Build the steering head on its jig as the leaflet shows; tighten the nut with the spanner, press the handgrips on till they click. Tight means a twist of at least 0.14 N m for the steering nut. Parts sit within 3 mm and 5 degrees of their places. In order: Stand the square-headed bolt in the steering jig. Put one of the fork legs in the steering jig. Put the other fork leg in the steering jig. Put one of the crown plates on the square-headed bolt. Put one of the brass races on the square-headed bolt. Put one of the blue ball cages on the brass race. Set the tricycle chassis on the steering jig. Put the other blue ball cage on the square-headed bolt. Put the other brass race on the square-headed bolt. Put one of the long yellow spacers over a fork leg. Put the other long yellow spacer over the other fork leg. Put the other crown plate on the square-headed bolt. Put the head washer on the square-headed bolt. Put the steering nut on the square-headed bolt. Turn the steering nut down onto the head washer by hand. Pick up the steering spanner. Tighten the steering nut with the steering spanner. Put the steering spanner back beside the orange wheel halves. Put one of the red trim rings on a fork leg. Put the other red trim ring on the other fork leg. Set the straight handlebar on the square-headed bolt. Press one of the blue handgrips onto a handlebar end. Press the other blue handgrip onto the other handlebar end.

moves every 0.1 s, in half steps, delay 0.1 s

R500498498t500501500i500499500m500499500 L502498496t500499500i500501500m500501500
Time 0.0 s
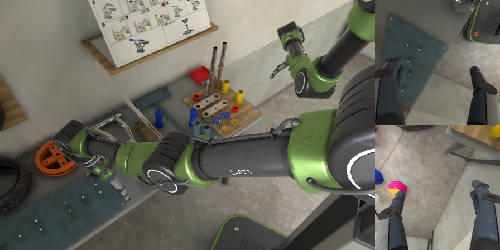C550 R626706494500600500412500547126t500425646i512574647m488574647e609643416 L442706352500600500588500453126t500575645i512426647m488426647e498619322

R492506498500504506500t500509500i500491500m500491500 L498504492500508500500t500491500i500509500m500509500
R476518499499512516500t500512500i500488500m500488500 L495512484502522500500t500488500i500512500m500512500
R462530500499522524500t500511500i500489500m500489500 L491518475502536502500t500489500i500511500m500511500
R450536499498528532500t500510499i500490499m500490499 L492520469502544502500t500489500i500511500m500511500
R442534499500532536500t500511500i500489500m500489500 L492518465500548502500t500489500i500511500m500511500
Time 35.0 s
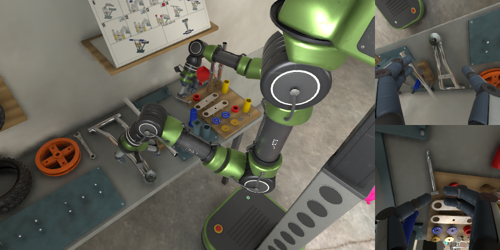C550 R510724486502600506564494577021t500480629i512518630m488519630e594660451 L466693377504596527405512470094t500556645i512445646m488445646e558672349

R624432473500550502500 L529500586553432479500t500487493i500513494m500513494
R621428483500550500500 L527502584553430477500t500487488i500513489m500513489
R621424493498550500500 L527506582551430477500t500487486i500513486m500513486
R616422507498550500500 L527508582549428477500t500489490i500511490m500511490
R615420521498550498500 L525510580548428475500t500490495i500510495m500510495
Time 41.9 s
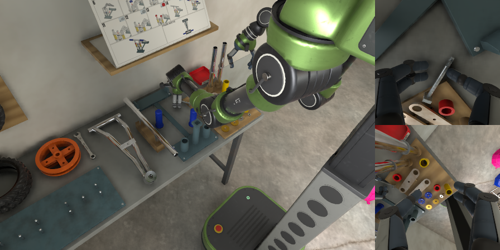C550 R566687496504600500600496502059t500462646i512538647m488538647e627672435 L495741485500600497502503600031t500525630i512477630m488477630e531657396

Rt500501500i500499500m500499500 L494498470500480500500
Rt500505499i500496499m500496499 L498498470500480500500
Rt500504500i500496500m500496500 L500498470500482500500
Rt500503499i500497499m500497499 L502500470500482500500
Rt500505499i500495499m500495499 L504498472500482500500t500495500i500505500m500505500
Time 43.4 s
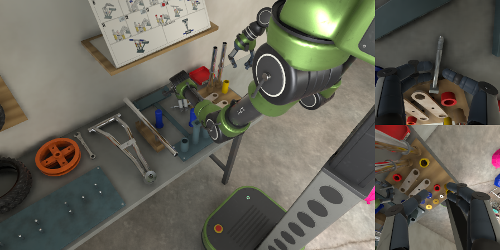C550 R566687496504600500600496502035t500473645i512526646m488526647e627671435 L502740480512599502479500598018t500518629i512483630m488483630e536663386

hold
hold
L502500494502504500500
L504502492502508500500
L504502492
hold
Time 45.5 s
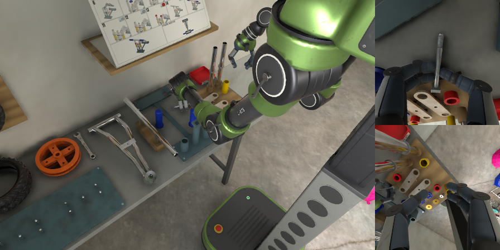C550 R566687496504600500600496502036t500473645i512526646m488526646e627671435 L503741480513599503482499598004t500511629i512489630m488490630e536663385

Li500503499
hold
hold
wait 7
L502494498
L502490498
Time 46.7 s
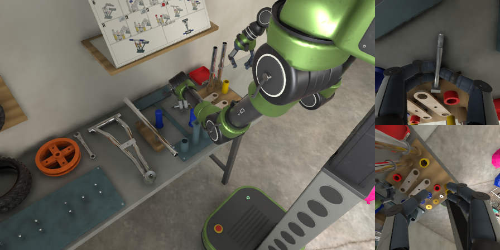C550 R566687496504600500600496502036t500473645i512526646m488526646e627671435 L503741480513599503482499598004t500511629i512490630m488490630e536663385

L502486498
L500482498
L500480498
L500478498
L500478496
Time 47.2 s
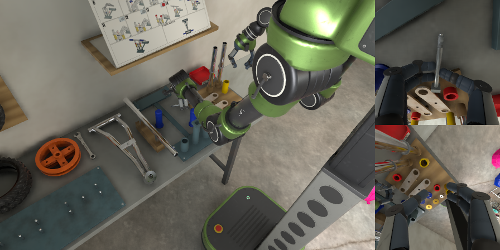C550 R566687496504600500600496502036t500473645i512526646m488526646e627671435 L503738480513599503482499598004t500511629i512490630m488490630e536664385

L500478498
L500484498
hold
hold
hold
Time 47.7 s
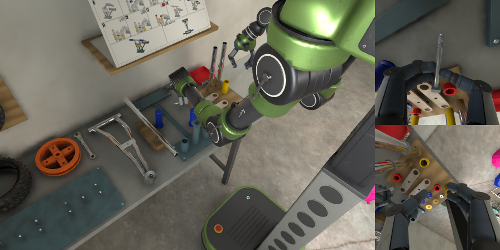C550 R566687496504600500600496502036t500473645i512526646m488526646e627671435 L503735480513599503482499598004t500511629i512490630m488490630e536664384

L493490482504506508500
L486482465509512519500
L479474449514518529500
L475466440518520535500
L476460436520520539500
L478456437520522539500
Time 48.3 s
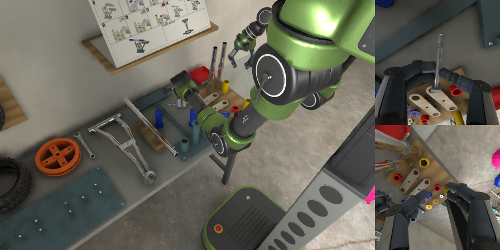C550 R566687496504600500600496502036t500473645i512526646m488526646e627672435 L499732473501600509491491599004t500511629i512490630m488490630e541668374

L482452437520522539500
L483448439520522541500
L487446439520522541500
L489444439520522541500
L493444440520522539500
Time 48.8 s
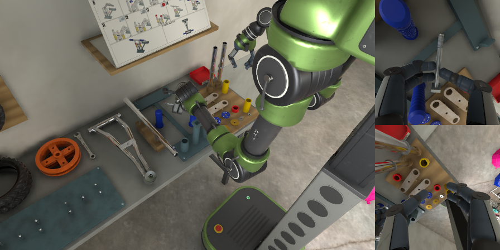C550 R566687496504600500600496502036t500473645i512526646m488526646e627671435 L495722461476594525511477597004t500511629i512490630m488490630e550672356

L497442442520520539500
L501442444520520541500
L505442446520520541500
L509444446520520541500
L513446449520520541500
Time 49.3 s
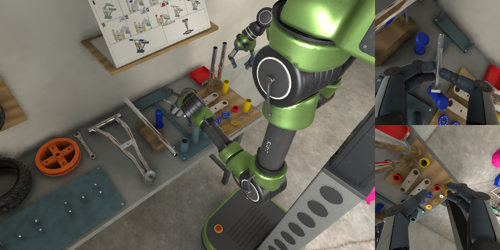C550 R566687496504600500600496502036t500473645i512526646m488526646e627671435 L493710450456579542533470590004t500511629i512490630m488490630e561671339

L515448449520518543500
L519450451518518543500
L523454451518518543500
L527456455518518543500
L530460458520516543500
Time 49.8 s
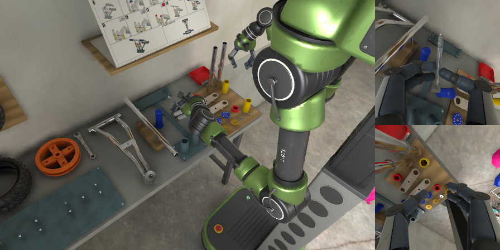C550 R566687496504600500600496502036t500473645i512526646m488526646e627671435 L496699440443558558553472580004t500511629i512490630m488490630e572667326

L534464460519516545500
L538470460517516545500
L542476460517514547500
L546482463517514547500
L550490465517514547500
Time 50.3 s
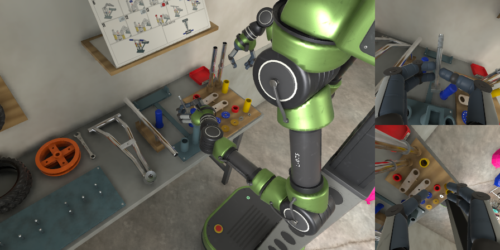C550 R566687496504600500600496502036t500473645i512526646m488526646e627671435 L503692433437531571569481570004t500511629i512490630m488490630e582661317

L552496469515512547500
L554504471513512545500
L543514478512510537500
L531522484509506525500
L517518491m500504498
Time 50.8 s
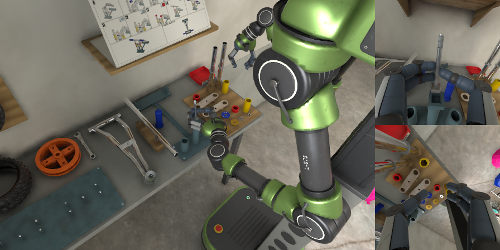C550 R566687496504600500600496502036t500473645i512526646m488526646e627671435 L513691427438504578578497562004t500511629i512490630m488490630e587657312

L508510496502502506500
hold
hold
hold
L502502500500498502500
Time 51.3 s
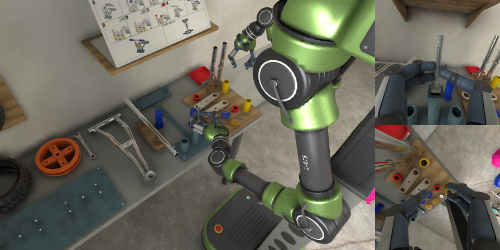C550 R566687496504600500600496502036t500473645i512526646m488526646e627671435 L515694426439499579579500561004t500511629i512490630m488490630e586657312

L502506500500498504500
L502508500502496506500
L500508500
hold
L502502498500498502500
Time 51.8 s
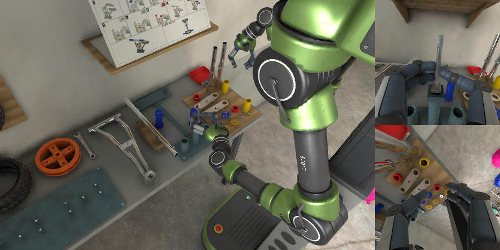C550 R566687496504600500600496502036t500473645i512526646m488526646e627671435 L515695426438497578578502562004t500511629i512490630m488490630e585658311

L502500498
hold
hold
L500502498
hold
L500504500
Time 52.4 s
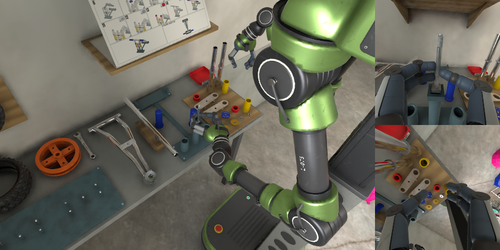C550 R566687496504600500600496502036t500473645i512526646m488526646e627671435 L515695426437496578578503563004t500511629i512490630m488490630e584658311

L502504500
L502504500
hold
hold
hold
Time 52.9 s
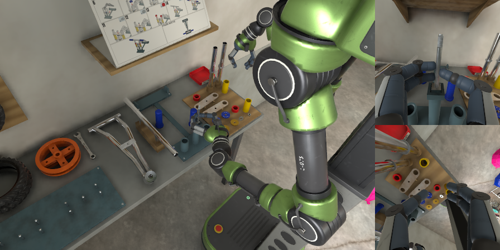C550 R566687496504600500600496502036t500473645i512526646m488526646e627671435 L515696426437496578578503563004t500511629i512490630m488490630e583658311

L502502498
L502506498
hold
Lt500498499m500503499
L500500498t500499500i500501500m500501500
Lt500501500i500499500m500499500
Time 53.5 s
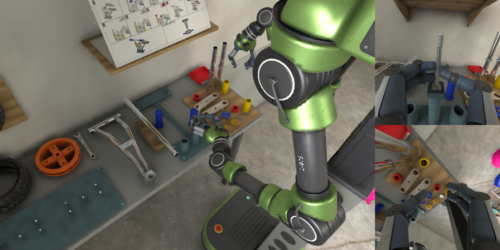C550 R566687496504600500600496502036t500473645i512526646m488526646e627671435 L515697426437496578578503563004t500511629i512490630m488490630e583658311

Lt500502500i500498500m500498500
Lt500503500i500496500m500496500
Lt500504500i500495500m500495500
Lt500510500i500491500m500490500
Li500492500
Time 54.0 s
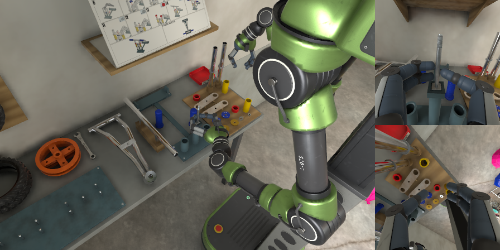C550 R566687496504600500600496502036t500473645i512526646m488526646e627671435 L515697426437496578578503563011t500514630i512486631m488487631e583658311

hold
hold
hold
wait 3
R500494498 L502494498
R500482498e502484498 L502482498e500484500
